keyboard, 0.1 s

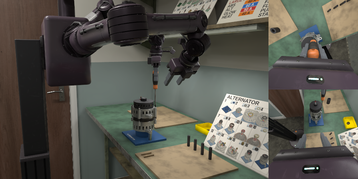R 159 128 920, -28 71 65, 92 0 40, 50. L 117 150 1220, 0 100 1, -10 1 -99, 32. Base. Camera 494, 0 17 99, 100 0 0

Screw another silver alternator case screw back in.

L> r3 q4 x9
